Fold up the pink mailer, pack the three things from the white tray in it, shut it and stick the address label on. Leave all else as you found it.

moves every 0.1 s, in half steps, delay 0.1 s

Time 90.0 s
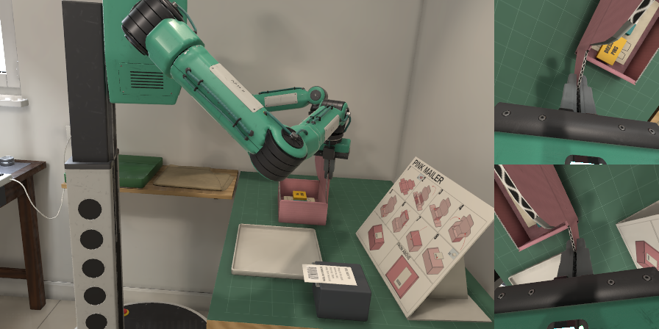C517 R569600561512597522591498458002e519559467 L572601633510597477406502465002e478566670

R479500513501566499500 L480500489499434499500
R481500515501566499500 L483500486499436499500
R482500516501564499500 L482500484499436499500
R484500518501564499500 L481500482497434500500
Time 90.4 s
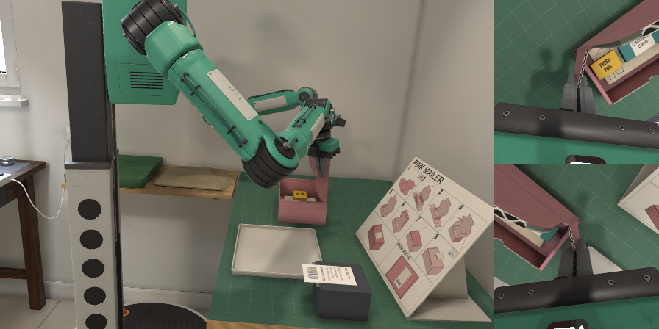C517 R565600564522596515561498420002e515565473 L568601630522596484434502425002e471573667

R487500520501564499500 L484498482497436500500
R488500522501564499500 L488500481499436499500e488530451
R491500522503566497500 L491500478499436499500e492530444
R494500521503566497500 L492498476497436500500
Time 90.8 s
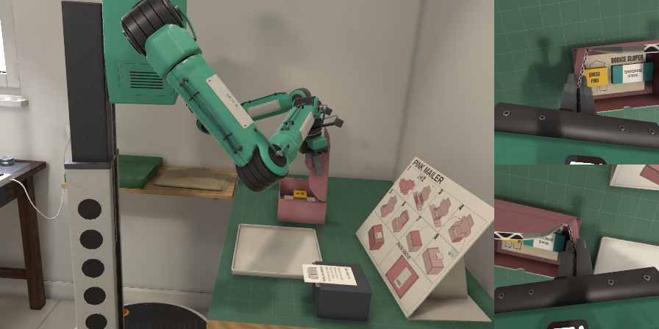C517 R563600569528596504517499402002e512571483 L566601626528596494476501403002e467579658

R496500521503564497500 L494498478497438500500
R495500517501550496500 L495500482497452497500
R493502507501526493500 L493500490498476493500
R482510502501506479500 L481508496499494480500
